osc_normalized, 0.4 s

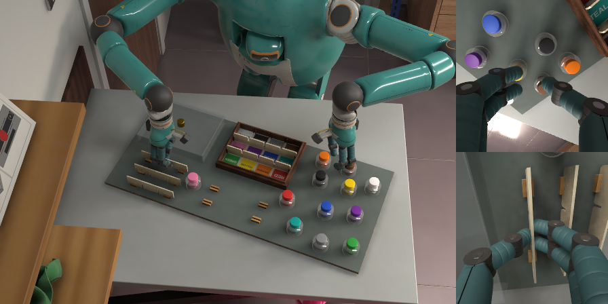R 545 -99 48, 7 0 -100, 100 6 7, 0, tips 0 -7 144, 12 7 146, -12 7 146. L 407 352 146, 0 0 -100, -66 -75 0, 22, tips 0 20 145, 12 -19 147, -12 -19 147. Base. Camera 1479 630 1577, -53 -30 -79, -45 89 -3

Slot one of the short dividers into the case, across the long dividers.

[-0.038, 0.070, 0.309, 0.002, -0.001, 0.194, 1.00, 0.000, 0.000, 0.009, 0.000, 0.000, 0.000, 0.000, 0.000, 0.000, 0.000, 0.000, 0.000, 0.000, 0.000, 0.000, 0.64, 0.000, 0.000, 0.000, 0.000, 0.000, 0.000, 0.000, 0.000, 0.000, 0.000, 0.000, 0.000]
